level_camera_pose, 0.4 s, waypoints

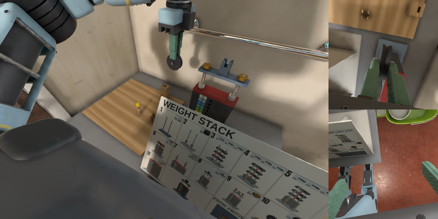R 341 147 -54, 0 100 0, 89 0 -45, 110. L 35 182 408, -1 100 0, 59 0 81, 13. Base. Head 27 48. Camera 515, 0 74 67, 100 0 0
R585537237500600500589500455110 L509545352499600500559500581013 B500500500 E500500

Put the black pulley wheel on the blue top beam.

R585537237499600500589500455110 L530530348499600501560500580000
